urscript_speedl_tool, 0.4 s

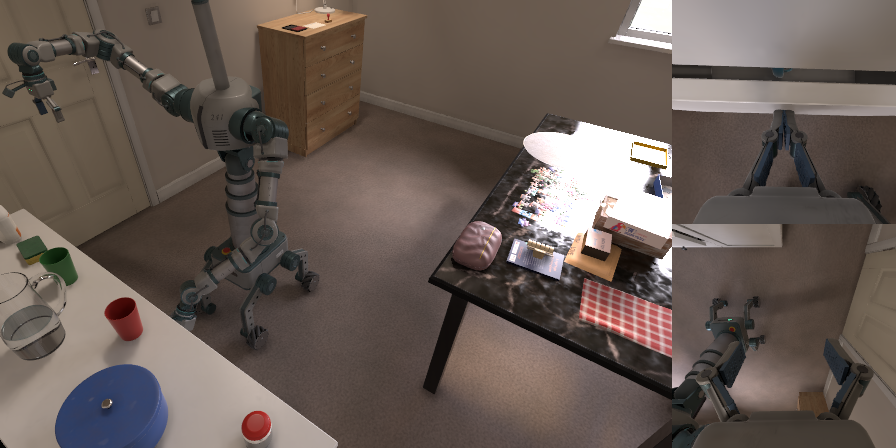R -997 664 1366, 0 100 0, -84 0 54, 96. L -528 1247 812, -31 83 -46, -82 1 58, 0. Base. Camera 1735, 2 64 77, 100 -3 0

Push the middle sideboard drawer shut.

speedl(in_tool([0.001, 0.000, 0.000, 0.00, 0.00, 0.00]), a=5) # right
rq_move(0) # right
speedl(in_tool([0.047, -0.002, 0.036, 0.00, 0.00, 0.00]), a=5) # left
rq_move(249) # left
set_base([0.000, 0.000, 0.000])
